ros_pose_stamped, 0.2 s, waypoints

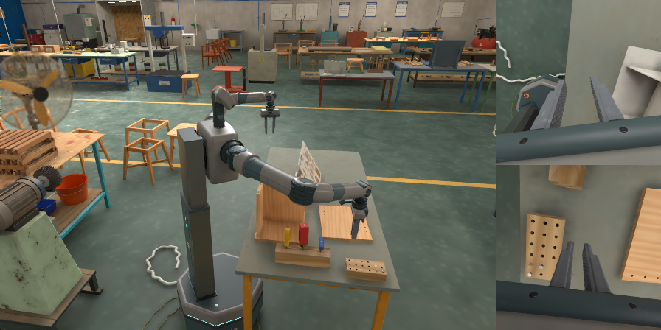R 535 -621 163, -1 1 -100, 51 86 0, 16. L 557 418 347, 0 0 -100, 96 -26 0, 42. Base. Camera -446 -1708 1220, 33 84 -44, 93 -37 -1
right_pose: {position: {x: 0.5354, y: -0.6206, z: 0.1627}, orientation: {x: -0.262, y: -0.965, z: -0.003, w: 0.005}}
right_gripper: {position: 0.0160}
left_pose: {position: {x: 0.5566, y: 0.4179, z: 0.3468}, orientation: {x: -0.795, y: -0.607, z: 0.002, w: 0.001}}
left_gripper: {position: 0.0417}
base: {forward: 0.0000, left: 0.0000, turn_left: 0.000}

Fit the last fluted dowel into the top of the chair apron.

right_pose: {position: {x: 0.5482, y: -0.6792, z: 0.1323}, orientation: {x: -0.262, y: -0.965, z: 0.000, w: 0.001}}
left_pose: {position: {x: 0.5567, y: 0.4178, z: 0.3467}, orientation: {x: -0.795, y: -0.607, z: 0.002, w: 0.001}}
base: {forward: 0.0000, left: -0.0001, turn_left: 0.000}
